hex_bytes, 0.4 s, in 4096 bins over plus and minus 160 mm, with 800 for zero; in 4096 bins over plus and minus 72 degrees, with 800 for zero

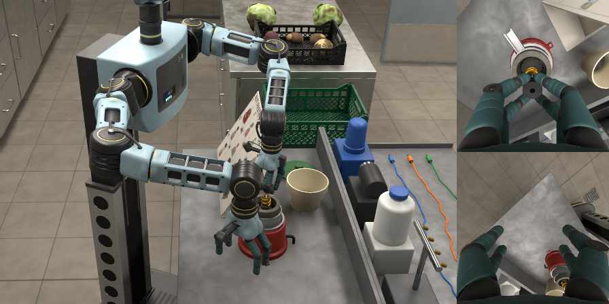R 56 974 1039, 0 100 0, -80 0 59, 90, tips 18 -53 131, 19 53 131, -19 53 131, -19 -53 131. L 146 1062 1433, 1 100 0, 55 -1 83, 5, tips 19 9 131, 19 -12 131, -19 -12 131, -19 11 130. Base. Camera 1292, 1 55 84, 100 -2 0

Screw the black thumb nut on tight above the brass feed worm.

7FB8017FE8008008003168008008008008008008008008008008008008028088058038077F8FFF80080080080D80380080D80D80080D80E80A800800800
